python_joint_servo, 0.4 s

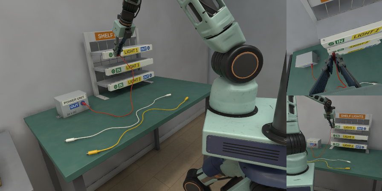R joints -25 30 -69 97 52 40 -38, 608 -271 1096, 56 -26 -79, -42 -91 1, 12. Torso joints 308. Base. Camera 61 579 1193, 41 -84 -34, -91 -40 -9
arm.servo_j([-0.443, 0.526, -1.201, 1.690, 0.908, 0.704, -0.664])
arm.gripper.move(0.012)
torso.move(0.308)
base.move(0.000, 0.000, 0.000)

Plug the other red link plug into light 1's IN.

arm.servo_j([-0.407, 0.518, -1.162, 1.681, 0.934, 0.691, -0.713])
arm.gripper.move(0.000)
